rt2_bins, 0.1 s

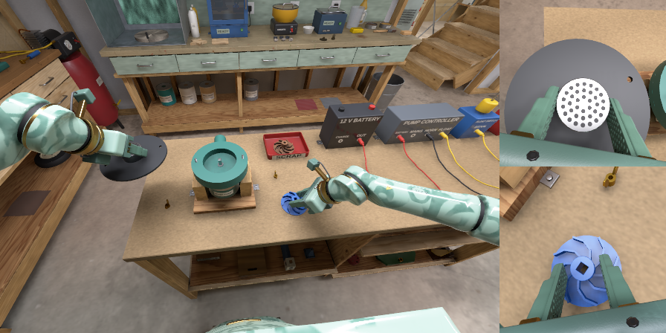R 447 -195 874, 38 40 -83, 72 -70 -1, 38. L 519 258 1065, 55 -13 -82, -25 -97 -1, 53. Base. Head -6 49. Camera 128 -8 1419, 65 -7 -75, -10 -99 0

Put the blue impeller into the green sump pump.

0 128 128 128 128 128 128 168 128 128 128 128 128 128 154 128 128 128 128 128
